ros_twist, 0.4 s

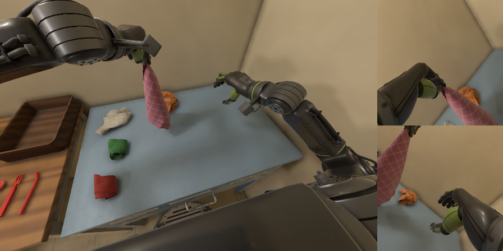R 458 -250 1050, 52 16 -84, 81 23 54, 57, tips 15 10 125, 21 83 126, 4 83 126, -12 84 122, -28 86 109. L 512 2 1179, 45 -13 -89, -81 36 -46, 0, tips 11 -45 123, 22 -49 125, 4 -53 128, -12 -47 122, -28 -48 109. Base. Head -15 52. Camera 95 -21 1373, 59 -16 -79, -26 -97 0

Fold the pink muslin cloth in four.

right_twist: {linear: {x: -0.011, y: 0.010, z: -0.031}, angular: {x: 0.01, y: -0.04, z: 0.13}}
right_gripper: {position: 0.057}
right_thumb: {thumb_x: 0.000, thumb_y: 0.000, thumb_z: 0.000}
right_index: {index_x: 0.000, index_y: 0.000, index_z: 0.000}
right_middle: {middle_x: 0.000, middle_y: 0.000, middle_z: 0.000}
right_ring: {ring_x: 0.000, ring_y: 0.000, ring_z: 0.000}
right_little: {little_x: 0.000, little_y: 0.000, little_z: 0.000}
left_twist: {linear: {x: 0.010, y: -0.018, z: 0.018}, angular: {x: -0.03, y: -0.10, z: 0.62}}
left_gripper: {position: 0.000}
left_thumb: {thumb_x: 0.000, thumb_y: 0.000, thumb_z: 0.000}
left_index: {index_x: 0.000, index_y: 0.000, index_z: 0.000}
left_middle: {middle_x: 0.000, middle_y: 0.000, middle_z: 0.000}
left_ring: {ring_x: 0.000, ring_y: 0.000, ring_z: 0.000}
left_little: {little_x: 0.000, little_y: 0.000, little_z: 0.000}
cmd_vel: {linear: {x: 0.000, y: 0.000}, angular: {z: 0.000}}
head: {pan: 0.00, tilt: 0.00}
